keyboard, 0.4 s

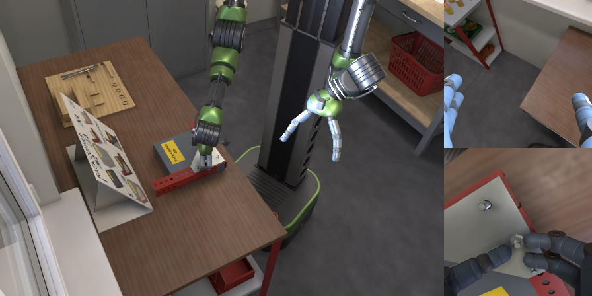R -11 1164 972, 0 100 -1, 10 -1 -99, 12, tips 0 -15 129, 12 16 131, -12 12 129. L 271 817 752, -27 77 -59, -85 11 52, 126, tips 0 75 145, 12 -74 147, -12 -74 147. Base. Camera 1229, 3 74 67, 100 -4 0

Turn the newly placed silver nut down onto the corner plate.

R> d3 s4 q41 z3
